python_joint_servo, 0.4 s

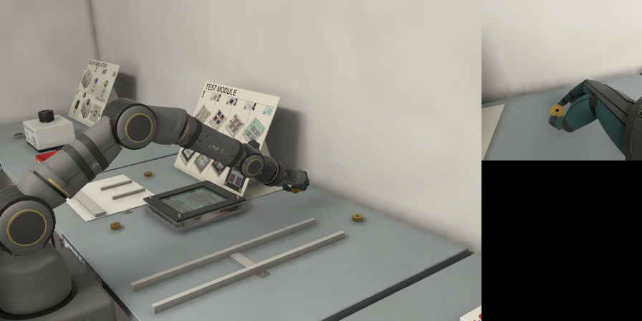R joints -2 53 3 71 13 1 42, 734 80 53, 42 56 -71, 79 -61 -1, 11, tips 13 23 104, 12 56 105, 5 38 53. Torso joints 526. Base. Camera -78 -994 565, 50 81 -30, 84 -54 -8
arm.servo_j([-0.028, 0.932, 0.056, 1.235, 0.234, 0.019, 0.737])
arm.gripper.move(0.011)
arm.move_thumb(0.013, 0.023, 0.104)
arm.move_index(0.012, 0.056, 0.105)
arm.move_middle(0.005, 0.038, 0.053)
torso.move(0.526)
base.move(0.000, 0.000, 0.000)

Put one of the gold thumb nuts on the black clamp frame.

arm.servo_j([0.574, 1.059, 0.908, 1.355, -0.112, 0.242, 0.182])
arm.gripper.move(0.000)
arm.move_thumb(0.014, 0.031, 0.102)
arm.move_index(0.014, 0.049, 0.103)
